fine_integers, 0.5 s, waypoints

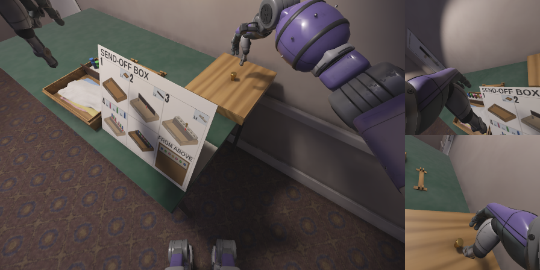R 725 -139 948, 6 2 -100, 96 26 7, 48, tips 15 15 124, 24 78 126, 6 78 125, -10 40 67. L 478 290 1137, 26 3 -97, -96 -13 -26, 62, tips 15 5 125, 15 -99 125, 6 -43 74, -10 -40 66. Base. Head 0 58. Camera 156 0 1295, 53 0 -85, 0 -100 0
72466,-13877,94807,18847,24668,856,4814,1493,1531,12438,2357,7844,12565,606,7848,12533,-1010,4025,6658,47803,28969,113668,-22116,19301,-2612,6155,1498,545,12452,1509,-9909,12529,620,-4311,7394,-997,-4016,6564,0,0,0,-9,10129

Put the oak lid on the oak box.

74031,-13458,90383,18836,24624,884,4837,1499,1519,12437,2355,7894,12566,609,7835,12533,-1008,4025,6668,47808,28974,113641,-22118,19306,-2616,6121,1512,516,12458,1504,-9916,12527,619,-4311,7384,-997,-4016,6554,9,-19,2,-1,10126
